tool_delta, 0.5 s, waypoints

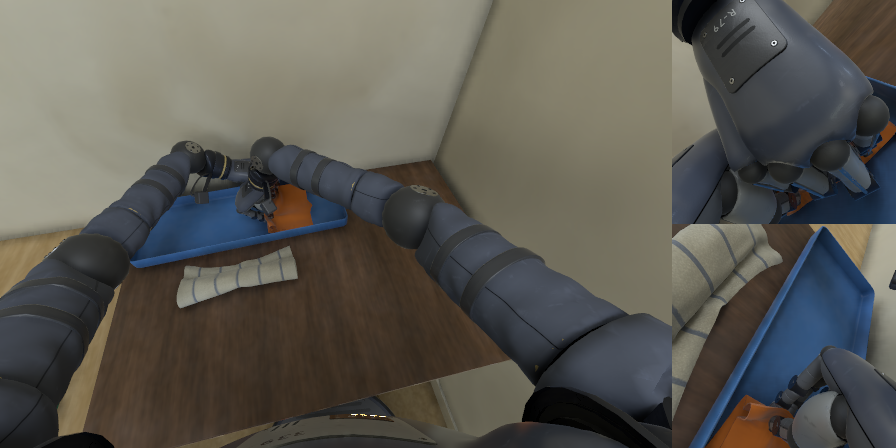R -186 571 448, 23 95 20, -96 25 -11, 0, tips 13 36 125, 20 50 125, 5 51 125, -13 47 122, -28 49 109. L -187 571 532, 23 95 21, -96 26 -12, 0, tips 16 -37 124, 22 -52 126, 4 -52 126, -12 -47 122, -28 -49 110. Base. Head -5 53. Camera 604, 0 80 60, 100 0 0

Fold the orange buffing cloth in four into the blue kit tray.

R500502500500500501500t502509496i501500499m499504499r499509501l500506501 L500501500500500501500t501492496i499500498m500497498r499491501l499492500 B500500500
